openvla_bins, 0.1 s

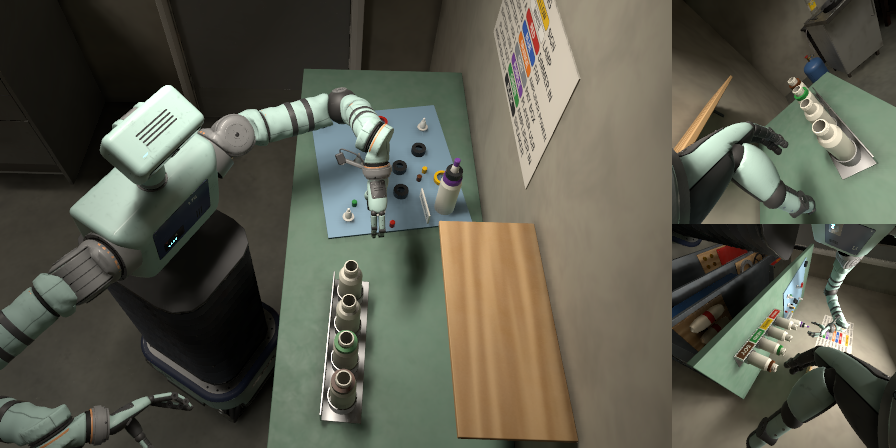R -309 386 1013, 76 60 24, 43 -75 50, 81, tips 13 -10 103, 18 89 104, 3 90 105. L 89 -9 1277, 0 56 83, -18 -82 55, 65, tips 13 0 105, 20 -78 106, 6 -78 105. Base. Camera 1306, 0 -55 -83

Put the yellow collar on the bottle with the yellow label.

128 128 128 128 128 128 255 128 128 128 128 128 128 128 128 128 134 114 141 128 129 128 207 128 128 128 128 128 128 128 128 128 128 128 128
